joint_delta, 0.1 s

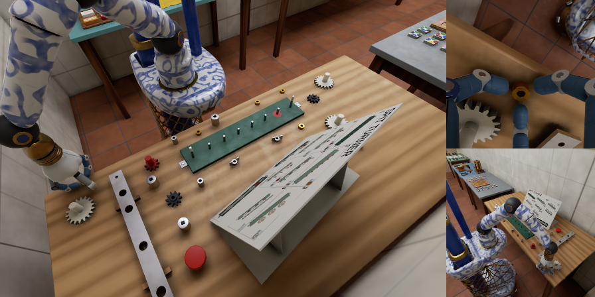R joints 51 40 -16 94 14 47 -161, 296 -442 848, 0 0 -100, 2 100 0, 32, tips 0 -23 133, 21 12 133, -21 12 133. Torso joints 498. Base. Camera 778 -216 1423, -50 28 -82, 54 84 -5

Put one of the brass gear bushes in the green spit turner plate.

R506502509503494492504493t500503500i496498500m504498500
